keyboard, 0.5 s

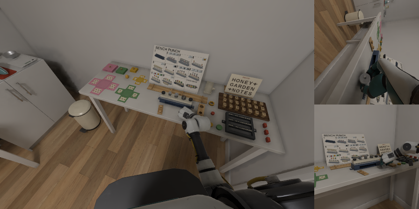R 194 696 486, 34 71 62, -88 0 48, 11, tips 16 27 124, 15 62 125, 7 43 65, -10 41 58, -21 41 52. Base. Camera 1517, 0 77 64, 100 0 0

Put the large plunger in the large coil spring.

> d1 r13 w1 k3 e9 j11 x11 thumb 0 5 -1 index 1 -4 -2 middle 0 1 -1 ring 0 2 -1 little 0 0 -1
